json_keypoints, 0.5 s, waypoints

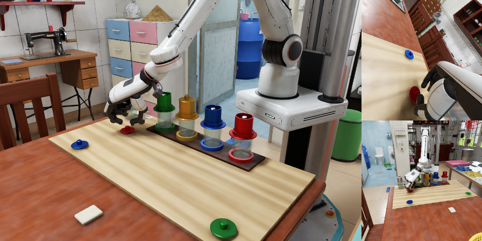R 665 -91 790, -7 -29 -95, 89 -46 7, 10, tips 24 44 155, 25 89 156, 9 62 105, -14 57 94, -30 55 84. Camera 902 832 1189, -41 -83 -38, -90 44 -1
{"arm": {"points": [674.1, -56.2, 904.7, 651.8, -84.2, 789.1, 678.6, -98.1, 791.3], "thumb": [24.0, 43.8, 154.8], "index": [24.9, 89.1, 156.4], "middle": [8.7, 61.5, 105.2], "ring": [-14.2, 57.3, 93.8], "little": [-30.1, 55.1, 84.3]}}

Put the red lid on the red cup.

{"arm": {"points": [674.3, -54.3, 897.7, 651.8, -82.9, 782.4, 678.0, -96.4, 784.4], "thumb": [24.0, 45.3, 154.8], "index": [24.9, 87.4, 156.3], "middle": [8.3, 62.1, 104.9], "ring": [-14.3, 57.4, 94.0], "little": [-29.6, 55.3, 84.2]}}
